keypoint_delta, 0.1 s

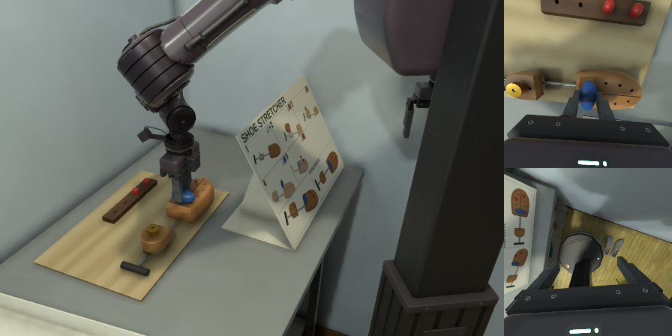R 441 515 1013, 1 100 0, 100 -1 -4, 110. L -157 659 954, 0 100 0, 37 0 93, 31. Camera 734, 1 52 85, 100 -2 0

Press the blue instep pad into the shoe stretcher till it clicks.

R500500500 L500505500495500487506500513
